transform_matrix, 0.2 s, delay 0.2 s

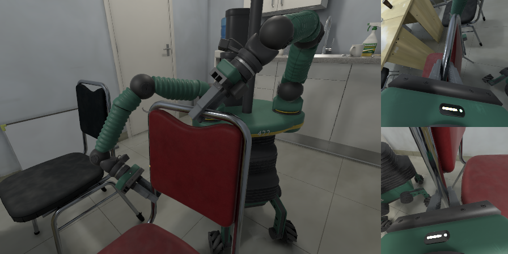R 317 -472 515, 36 76 -55, 92 -37 9, 22. L 425 -327 864, -7 -69 -72, -61 60 -52, 22. Base. Camera 877 -409 1029, -91 13 -39, 15 99 -3
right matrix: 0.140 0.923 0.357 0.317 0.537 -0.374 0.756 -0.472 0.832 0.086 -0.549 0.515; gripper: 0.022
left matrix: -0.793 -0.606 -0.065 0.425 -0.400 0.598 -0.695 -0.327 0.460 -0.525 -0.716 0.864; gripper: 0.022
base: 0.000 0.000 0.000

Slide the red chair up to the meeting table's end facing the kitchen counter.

right matrix: 0.123 0.920 0.373 0.315 0.539 -0.378 0.753 -0.473 0.834 0.109 -0.542 0.514; gripper: 0.000
left matrix: -0.805 -0.588 -0.073 0.425 -0.386 0.613 -0.689 -0.331 0.450 -0.527 -0.721 0.864; gripper: 0.000
base: 0.014 -0.021 -0.015
